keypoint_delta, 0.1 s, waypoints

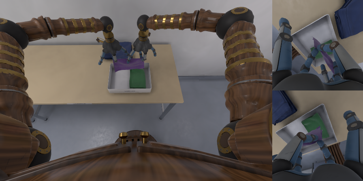R 46 662 641, 0 100 0, 32 0 -95, 0, tips 0 -11 175, 116 0 177, 0 9 174, -115 0 177. L -170 663 627, 0 100 0, -32 0 95, 0, tips 0 11 174, 123 0 175, 0 -8 173, -115 0 177. Base. Camera 1702, 0 89 46, 100 0 0

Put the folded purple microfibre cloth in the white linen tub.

R501500501501501498501500498t500507496i500500500m500490494r499500500 L502500500t500495497i506500495m500508495r500500500 B500505500
